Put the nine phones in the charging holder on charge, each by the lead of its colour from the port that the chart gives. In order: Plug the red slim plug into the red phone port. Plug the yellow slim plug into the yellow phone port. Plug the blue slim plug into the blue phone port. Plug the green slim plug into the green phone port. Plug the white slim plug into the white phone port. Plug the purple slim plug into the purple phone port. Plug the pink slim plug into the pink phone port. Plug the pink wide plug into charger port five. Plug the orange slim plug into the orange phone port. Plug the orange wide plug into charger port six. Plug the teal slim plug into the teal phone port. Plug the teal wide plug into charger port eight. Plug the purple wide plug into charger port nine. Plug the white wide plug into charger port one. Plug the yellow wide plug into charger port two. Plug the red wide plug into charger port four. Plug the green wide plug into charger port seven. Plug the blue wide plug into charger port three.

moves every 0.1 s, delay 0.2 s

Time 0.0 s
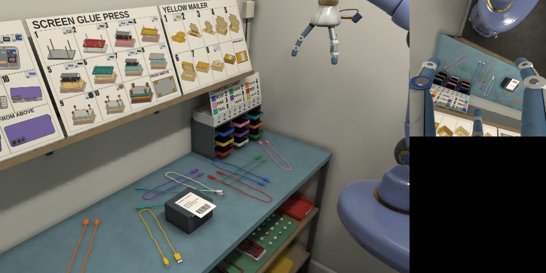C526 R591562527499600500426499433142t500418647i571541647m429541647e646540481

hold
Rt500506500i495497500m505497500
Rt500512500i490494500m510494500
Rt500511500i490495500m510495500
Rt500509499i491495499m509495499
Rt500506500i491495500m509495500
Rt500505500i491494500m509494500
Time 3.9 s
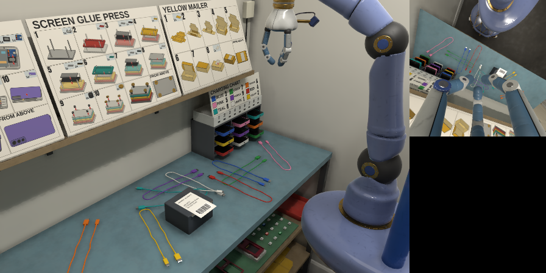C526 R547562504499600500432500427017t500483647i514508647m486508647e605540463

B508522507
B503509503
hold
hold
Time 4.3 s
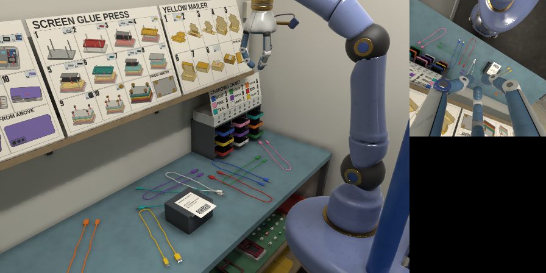C526 R536562497499600500433500425017t500483647i514508647m486508647e595540457

hold
hold
R501504501e500505500
R500511500e500511500
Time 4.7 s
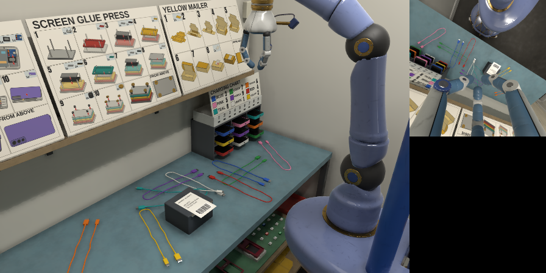C526 R536562498499600500433499425017t500483647i514508647m486508647e595540457

R500513500e500514500
R500510500e500511500
hold
hold
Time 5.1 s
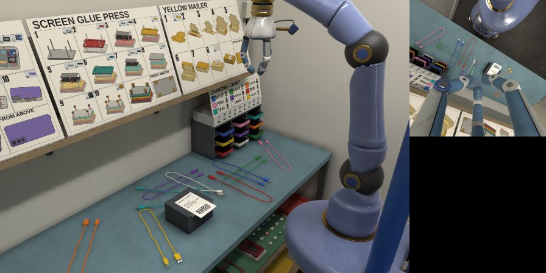C526 R536567498499600500433499425017t500483647i514508647m486508647e595545457

hold
hold
hold
R499502502500502500500
R495509507499507502500
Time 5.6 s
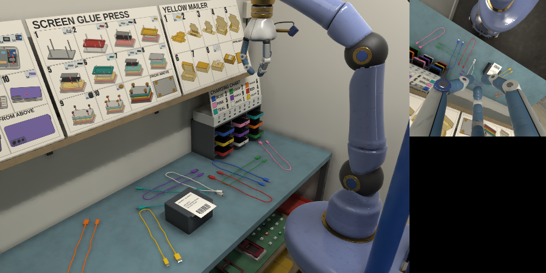C526 R536567498499600500433499425017t500483647i514508647m486508647e595545457

R489521515498514505500
R483532524496522508500
R481543532494531510500
R482553539492540512500
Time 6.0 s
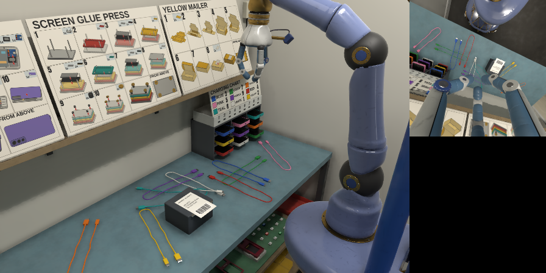C526 R532575504492600497420492441017t500483647i514508647m486508647e595545459

R487560544491549514500
R495565549489556515500
R507567552487561515500
R519567552487565515500
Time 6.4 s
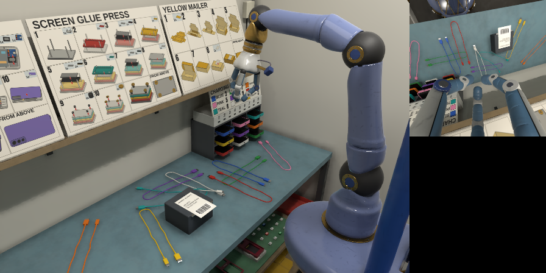C526 R525601523471595496405471510017t500483647i514508647m486508647e596545462

R531565548488565514500
R542560541489563512500
R548553534491558510500
R548544524493549508500
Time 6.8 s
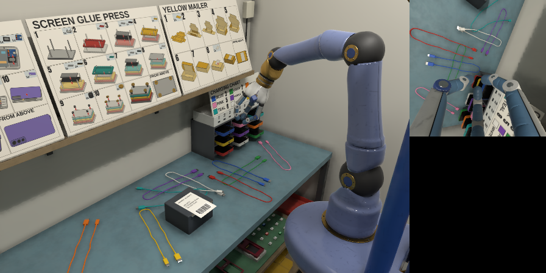C526 R540633546456588518473468591017t500483647i514508647m486508647e598546466

R542534515495539505500
R531523508497527503500
R517512504499514501500
R506504501500505500500
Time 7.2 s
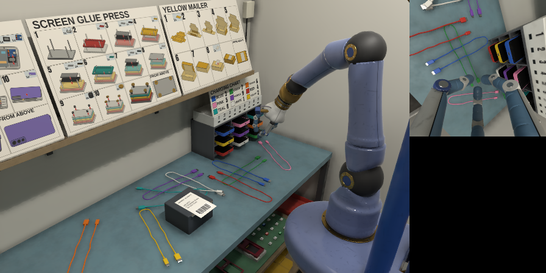C526 R557646553462587533524475594017t500483647i514508647m486508647e599546467

hold
hold
hold
hold
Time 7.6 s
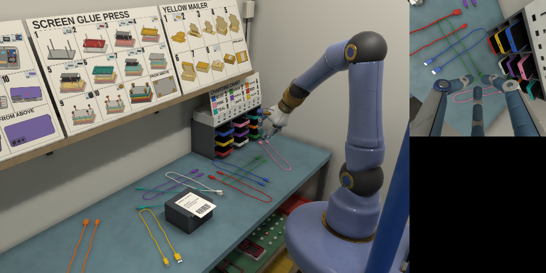C526 R557646553463587534525475593017t500483647i514508647m486508647e600546467

hold
Rt500499500i502501500m498501500
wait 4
B500503500
B500509500
B500519500
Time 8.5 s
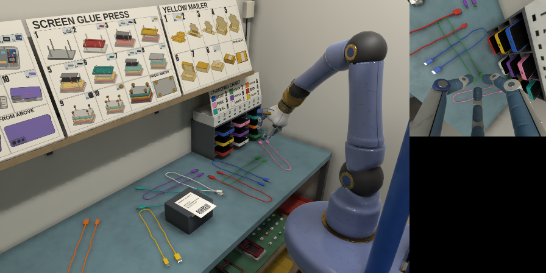C526 R557646553463587534525475593020t500482647i516509647m484509647e599546466

B500528501
B499536501
B499542500
B500547500
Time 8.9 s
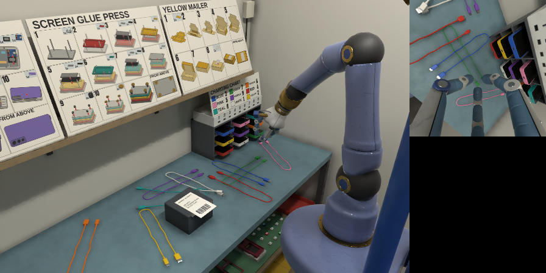C526 R551646545463587534525475593020t500482647i516509647m484509647e591546457

B500549501
B499550501
B499548501
B500544500
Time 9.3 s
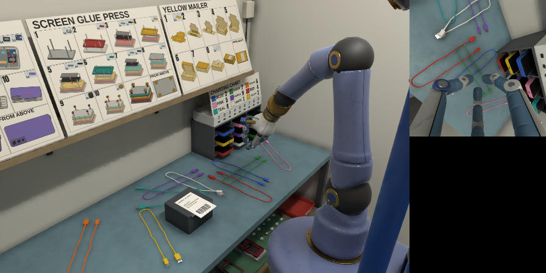C526 R537646530463587534525475593020t500482647i516509647m484509647e577546441

B500538500
B500530501
B500521501
B500512500
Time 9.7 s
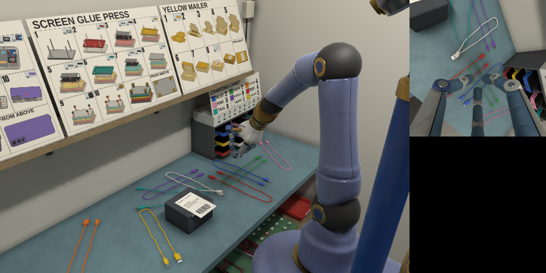C526 R524646516463587534525474593020t500482647i516509647m484509647e566546429

hold
hold
hold
hold
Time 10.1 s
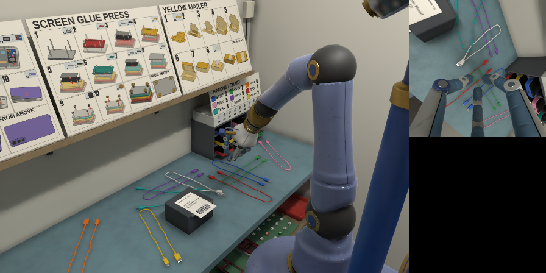C526 R522646512463587534525474593020t500482647i516509647m484509647e564546426

R499507510497499497500
R498516522494498493500
R497526535490497488500
R496532544488497485500
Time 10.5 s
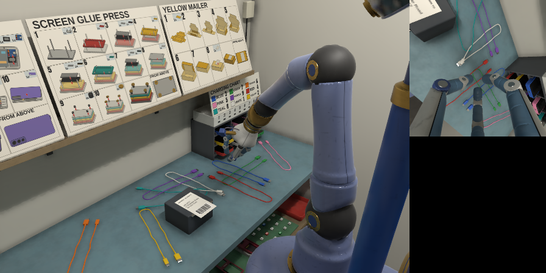C526 R521649515465589530523477594020t500482647i516509647m484509647e561548433

R495536548488497484500
R494536546488497484500
R491532540490497485500
R488527533492497488500
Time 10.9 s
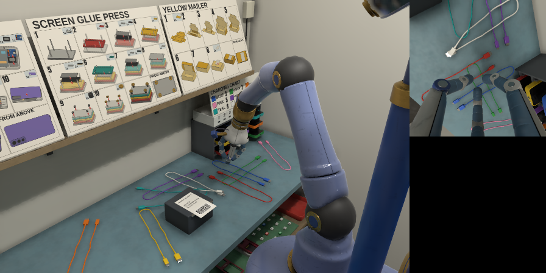C526 R520663534485598511514491599020t500482647i516509647m484509647e545566460

R487520523495498491500
R488513514497499494500
R492506506
R497502502
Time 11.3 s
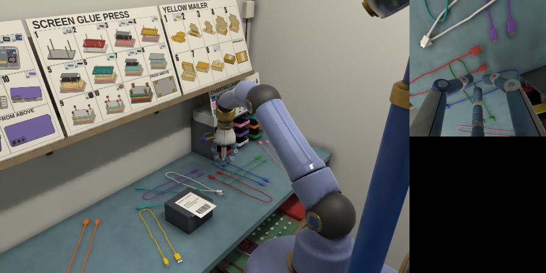C526 R516674546502600498510502599020t500482647i516509647m484509647e536587474

hold
hold
hold
hold
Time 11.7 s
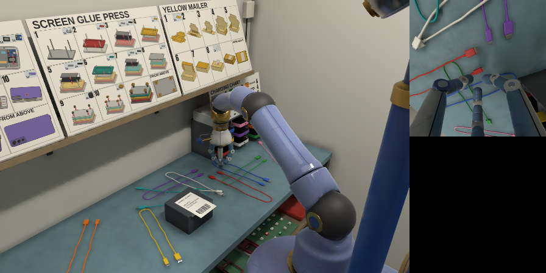C526 R515675547503600498510502600020t500482647i516509647m484509647e536588474

hold
R498510498500502500500
R497520497500503500500
R498519498500502500500
R500513499
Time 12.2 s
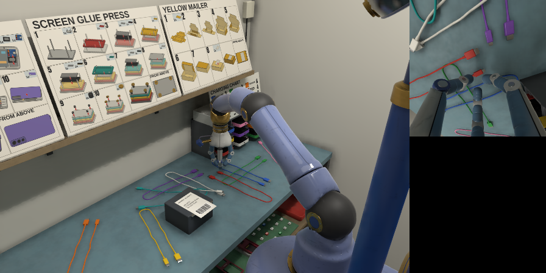C526 R514680546503600498512502599020t500482647i516509647m484509647e535589474

R501510500
R501508500
hold
R500501500
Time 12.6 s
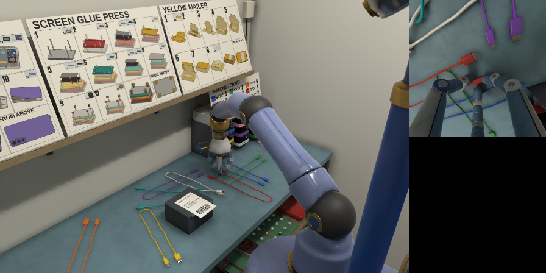C526 R514685546503600498513502599020t500482647i516509647m484509647e535591475

hold
hold
hold
R500501500
R500503500
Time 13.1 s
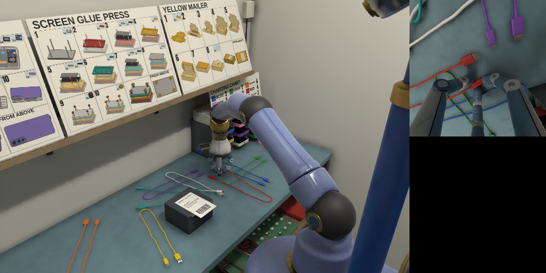C526 R514685546503600498513502599020t500482647i516509646m484509647e535591475

hold
hold
Ri501501501
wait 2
Rt500505500i497498501m504498500
hold
R501502499502499504500t500505500i496498501m505498500
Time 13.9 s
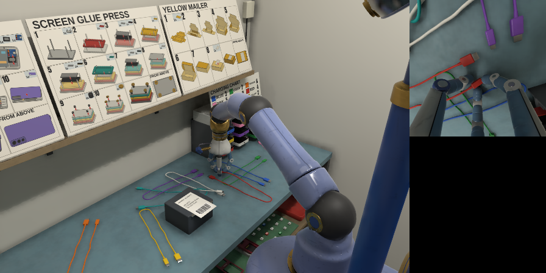C526 R514685546503600498513502599020t500482647i515509646m484509647e535591475

R502501498507497511500t500501500i498499500m501500500
R503500497509490514500t500504498i496498498m505497498
R502500497507479512500t500505497i495497496m506496496
R501500498504474508500m505496497
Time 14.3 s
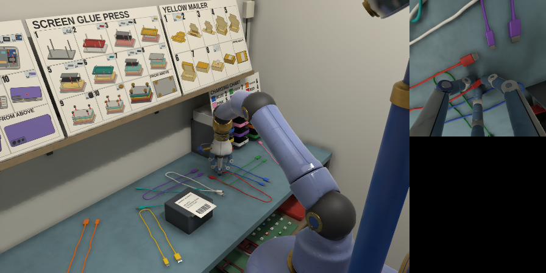C526 R514685546492600505509495600013t500486647i513508647m487508647e540583473

R500499499502475504500i498499499
R500499499500482501500i500500501
hold
R500500500m504494497
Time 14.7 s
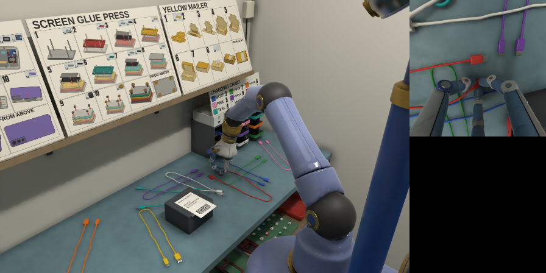C526 R514685545480598506474489596010t500487646i509506645m488508646e547581475

R500500500500500500500
hold
R501499500501500503500t500503499i502501500m503495498
R501500500502500508500t500502499i503502501m502496498
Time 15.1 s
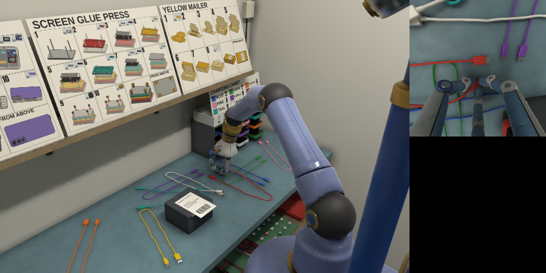C526 R514685545480598504471490595010t500487646i509506645m488508646e548582475

R502501499502500515500m501497499
R503501499504499521500t500502499
R504502499505499524500t500501500
R504503499505500525500m501498499
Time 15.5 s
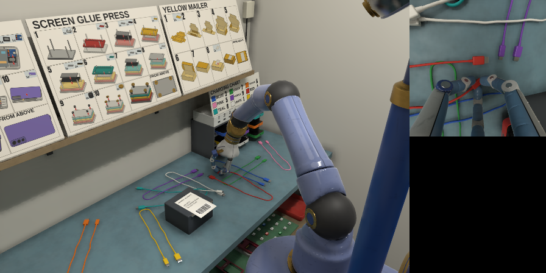C526 R514685545465593508473482595012t500487646i512507646m487508646e560579476

R503503499505500525500
R503504499505500525500
R503503499504500524500t500499500
R503503500504500521500
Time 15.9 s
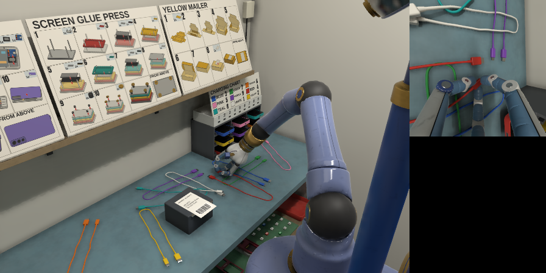C526 R515685545431571515484464592012t500488646i512507646m487509646e585586480

R502502500504500517500m501498500
R502502500503500513500
R501502500501500509500t500501500
hold
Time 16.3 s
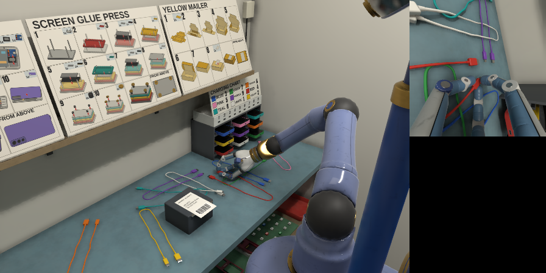C526 R516685545417552519493457590013t500486646i512507646m488509646e603599481

hold
hold
Rt500503499i498499499m501497499
Rt500506498i494496497m506494497
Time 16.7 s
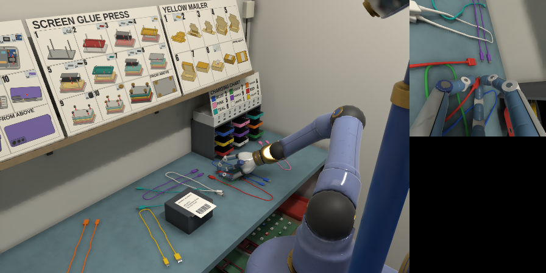C526 R516685545414547519496456590012t500486647i512507646m489509646e605601481

R499498500t500510496i489494494m510491494
R499494499500499500500t500511495i489493494m512490493
R499488499m511490493
R499486500i495497497
R500491500t500509496i497498499m509491494
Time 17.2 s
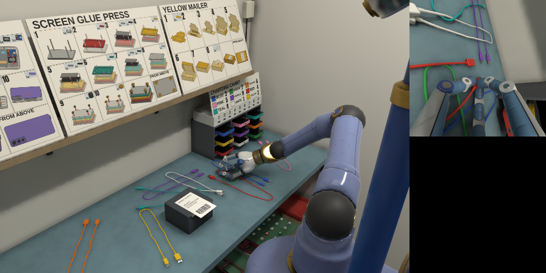C526 R516682545414547519495456590004t500488646i504502642m491509646e604599481

Rt500507497i499500500m507492496
Rm507492495
hold
Ri499499499
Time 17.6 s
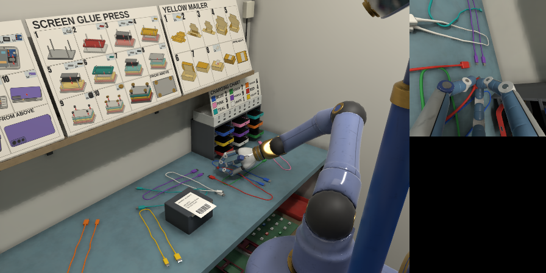C526 R516680545414547519495456590004t500488647i504502643m491509646e604597480

hold
hold
hold
Re494496501
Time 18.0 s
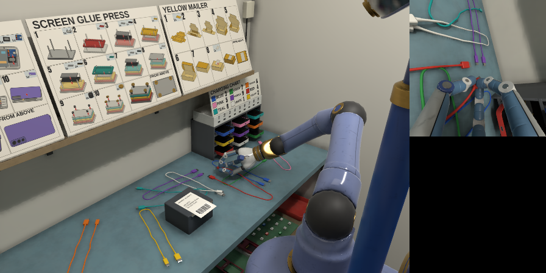C526 R516680545414547519495456590004t500488647i504502642m491509646e604597480

Re483488502
Re475484502
Re472484502
Re470486502
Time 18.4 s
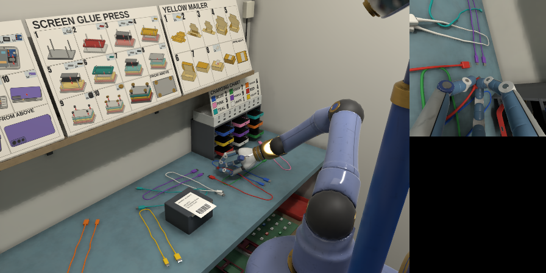C526 R516680545414547518495456590004t500488647i504502642m491509646e597593481

R499499500500501500500e469487501
Re473491501
R500499500
hold
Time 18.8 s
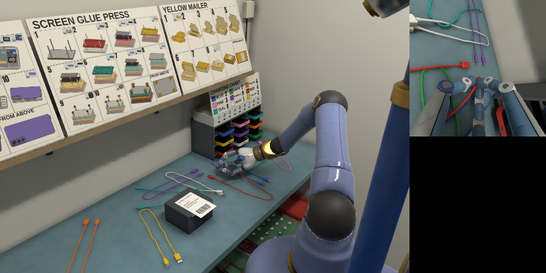C526 R516680545414547519496456590004t500488647i504502642m491509646e585588481

R501500500500500500500
hold
hold
R503495497500502500500
R507486493500505500500
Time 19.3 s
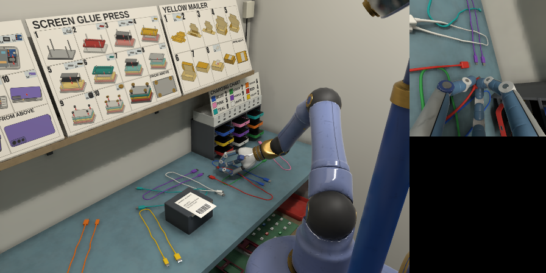C526 R516679545414547519496456590004t500488647i504502642m491509646e584587481

R517478493499509500500
R529475498499515500500
R538479506499517500500
R542487514498517500500
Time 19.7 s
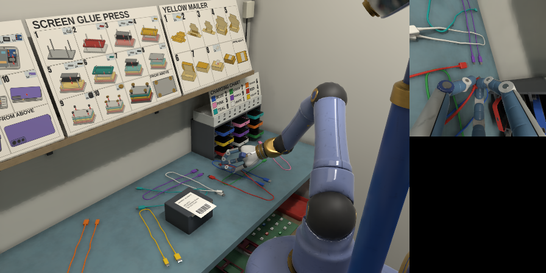C526 R522672543417548528506457590004t500488647i504502642m491509646e588577474

R541494522498518500500
R539498527499518500500
R522505531499515500500t500508495i498499498
R499515536499511500500t500509495i496498497m509491494
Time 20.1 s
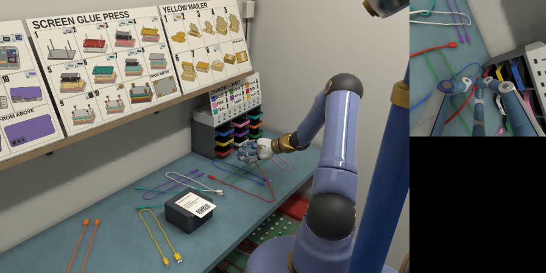C526 R540667551427548549530459586004t500488647i504502642m491509646e593573469

R483520533500506500500t500510495i495497497m510491494
R477518526m511490493
R478514518t500510495
R482511513
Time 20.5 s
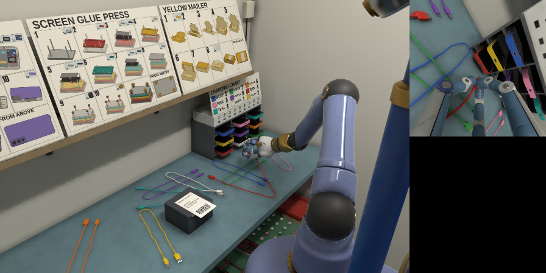C526 R540674565434549557541460582004t500488646i504502642m491509646e590582477

R490506508
R496502503
Rt500507497i499500500m507492496
R499500500500501500500
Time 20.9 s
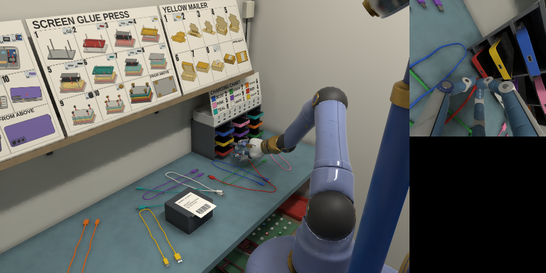C526 R534678570434549557541460582004t500488646i504502642m491509646e588586480

Rm507492495
Ri498499499
hold
hold
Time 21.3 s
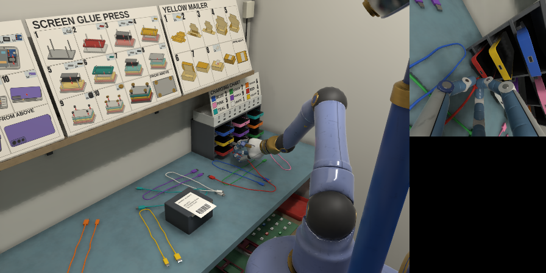C526 R534678570435549558542460581004t500488646i504503643m491509646e588586480

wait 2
R498502502
R495505504500499500500
R495504504
R496501503
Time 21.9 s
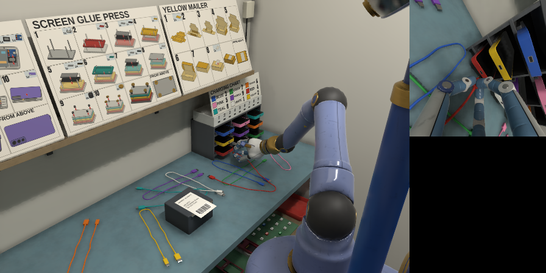C526 R533679571435549558542460581004t500488646i504502642m491509646e587588481

R497499502
hold
hold
hold
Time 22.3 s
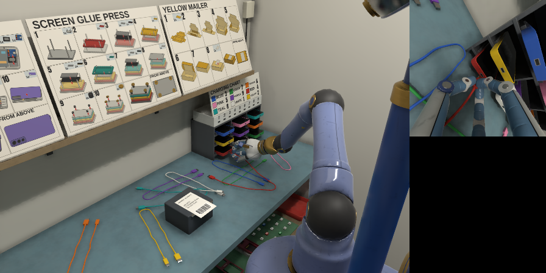C526 R531679572434549557541460582004t500488646i504502642m491509646e586588482

hold
hold
hold
hold
